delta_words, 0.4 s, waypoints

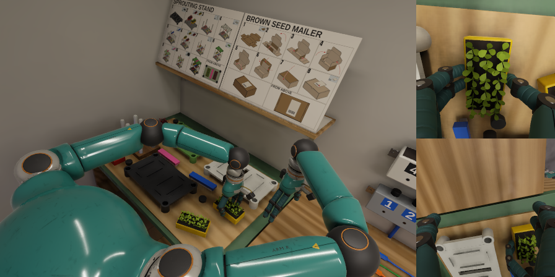R 306 647 567, -1 100 0, -80 -1 -60, 126, tips 0 -75 146, 12 74 147, -12 74 147. L 135 729 619, 0 100 0, -68 0 -73, 52, tips 0 35 146, 12 -34 147, -12 -34 147. Base. Camera 768, 5 57 82, 100 -8 0

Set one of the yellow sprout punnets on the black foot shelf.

R right 0 L left 19 up 36 away 8 cw 7 close 15t500490498i500508499m500508499 B500500500
